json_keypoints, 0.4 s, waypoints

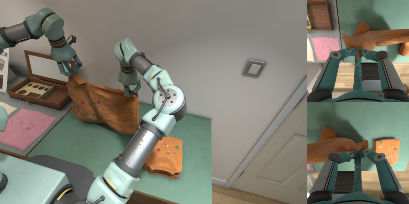R 573 -135 309, 24 0 -97, -49 -87 -12, 2, tips 0 -9 144, 8 4 143, -8 4 144. L 538 138 375, 24 0 -97, 48 -87 12, 3, tips 0 10 144, 8 -5 144, -8 -4 144. Base. Camera -70 -363 819, 76 13 -63, 25 -96 10
{"right": {"points": [544.9, -135.0, 425.2, 578.8, -125.2, 310.0, 567.9, -144.6, 307.3], "thumb": [0.0, -9.4, 143.7], "index": [7.6, 4.2, 143.4], "middle": [-8.4, 4.5, 144.0]}, "left": {"points": [509.4, 138.2, 491.9, 543.7, 128.1, 376.8, 532.4, 148.3, 374.0], "thumb": [0.0, 10.0, 144.1], "index": [8.5, -4.6, 143.6], "middle": [-8.2, -4.4, 143.7]}, "base": [0.0, 0.0, 0.000]}

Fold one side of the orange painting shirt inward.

{"right": {"points": [569.7, -133.8, 433.8, 605.7, -125.6, 319.2, 596.1, -142.9, 316.6], "thumb": [0.0, 0.0, 138.7], "index": [-4.7, -2.8, 135.4], "middle": [5.6, -3.6, 134.9]}, "left": {"points": [525.0, 138.5, 502.8, 561.8, 130.1, 388.5, 552.3, 147.5, 385.9], "thumb": [0.0, 0.1, 138.8], "index": [-4.7, 2.9, 135.2], "middle": [5.2, 3.0, 134.8]}, "base": [0.1, 0.0, 0.000]}
